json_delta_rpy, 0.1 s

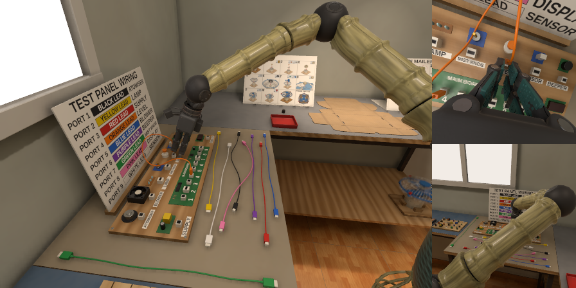R 846 -336 47, 35 2 -94, 5 -100 0, 11. Camera 599 304 462, 15 -85 -51, -98 -17 0

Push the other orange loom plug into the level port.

{"arm": {"position": {"x": -0.3, "y": 0.1, "z": -2.2}, "grip": 0.00}}
